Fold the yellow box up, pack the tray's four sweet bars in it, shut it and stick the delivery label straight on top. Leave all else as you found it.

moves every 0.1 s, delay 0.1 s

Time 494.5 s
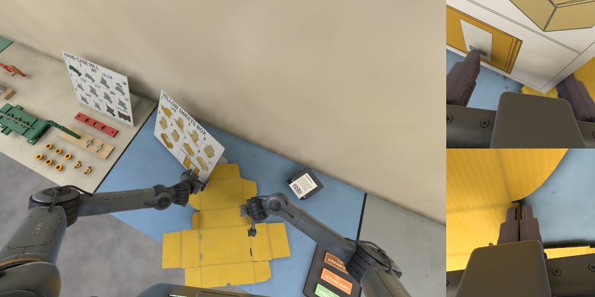C569 R531733257492600502599508510006e600640218 L470728298519584551587509452094e391624254

hold
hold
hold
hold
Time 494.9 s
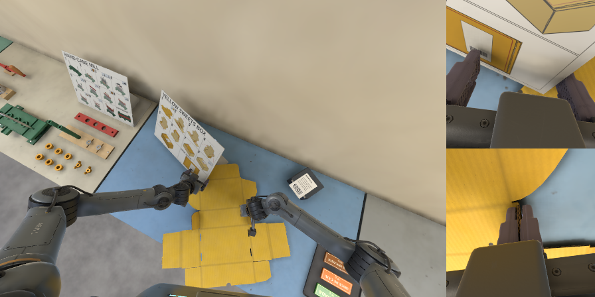C569 R530734257492600502599508510006e600640219 L470728298520584551587508452094e391624254

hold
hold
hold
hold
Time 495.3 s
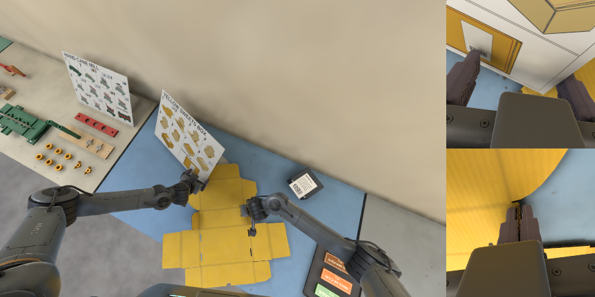C569 R531734257492600502599508510006e600640219 L470728298520584550587508452094e391624254

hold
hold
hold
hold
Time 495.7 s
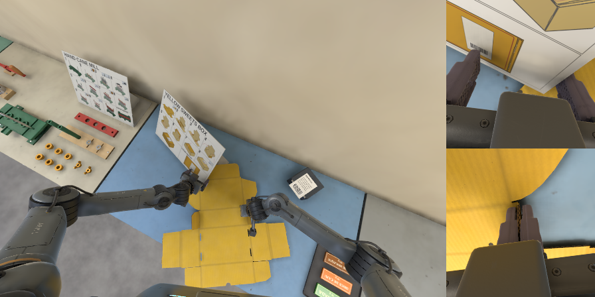C569 R531734257492600502599508510006e600640218 L470728298520584550587508452094e391624254

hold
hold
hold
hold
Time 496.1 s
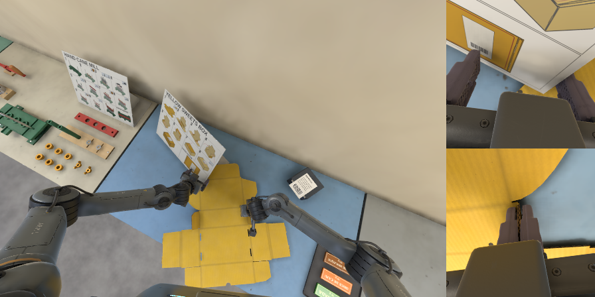C569 R531734257492600502599508510006e600640218 L470728298520584550587509452094e391624254

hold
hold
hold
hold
